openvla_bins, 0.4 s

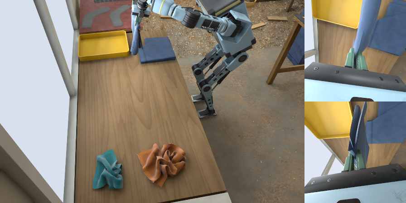R -132 -659 1759, -18 90 39, 95 5 31, 8. L -101 -522 1635, -29 60 75, 95 5 32, 8. Base. Camera 1198, 0 -66 -75

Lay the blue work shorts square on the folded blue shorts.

126 149 150 127 123 132 13 126 149 151 126 123 133 13 128 128 128
